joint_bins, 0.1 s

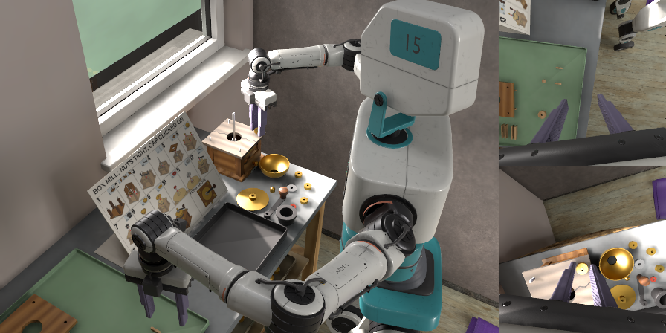R joints 83 68 -84 93 -93 90 155, 465 -415 131, 0 0 -100, -76 65 0, 31. L joints 124 62 -121 91 -75 90 -67, 470 400 227, 0 0 -100, -100 3 0, 64. Torso joints 377. Base. Camera 137 1009 1215, 18 -74 -65, -97 -24 0

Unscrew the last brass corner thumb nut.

128 128 128 128 128 128 128 0 128 128 128 128 128 128 128 127 128 128 128 128
